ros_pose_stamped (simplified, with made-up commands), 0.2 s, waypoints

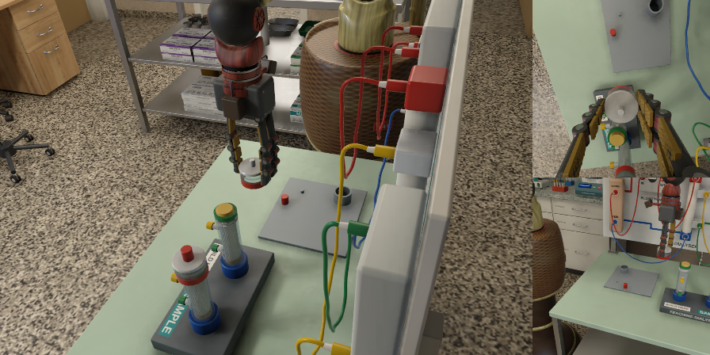R 570 -441 230, 0 0 -100, 64 77 0, 52. Base. Camera 1240 -523 734, -77 12 -62, 21 97 -8
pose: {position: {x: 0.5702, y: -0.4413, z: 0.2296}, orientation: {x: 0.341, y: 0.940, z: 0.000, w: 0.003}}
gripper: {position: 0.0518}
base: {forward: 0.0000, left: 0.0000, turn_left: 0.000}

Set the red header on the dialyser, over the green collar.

pose: {position: {x: 0.6028, y: -0.4791, z: 0.2496}, orientation: {x: 0.338, y: 0.941, z: -0.002, w: 0.005}}
gripper: {position: 0.0423}
base: {forward: 0.0003, left: -0.0004, turn_left: 0.001}
